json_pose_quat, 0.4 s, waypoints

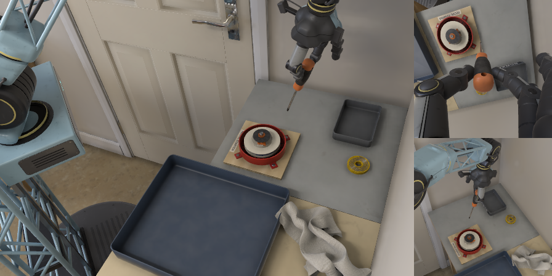R 758 -238 263, -7 16 -98, 94 35 -1, 25, tips 0 -25 176, 30 95 176, 0 23 178, -30 95 176. Base. Camera 276 -908 936, 19 65 -74, 90 -42 -14
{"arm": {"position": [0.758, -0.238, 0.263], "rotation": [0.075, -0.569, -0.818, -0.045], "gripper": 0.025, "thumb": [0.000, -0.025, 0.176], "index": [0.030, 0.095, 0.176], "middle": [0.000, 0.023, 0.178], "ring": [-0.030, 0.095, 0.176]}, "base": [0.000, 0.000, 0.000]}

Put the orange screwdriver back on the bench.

{"arm": {"position": [0.754, -0.243, 0.253], "rotation": [0.065, -0.849, -0.512, -0.109], "gripper": 0.010, "thumb": [0.000, -0.001, 0.166], "middle": [0.000, -0.015, 0.160]}}
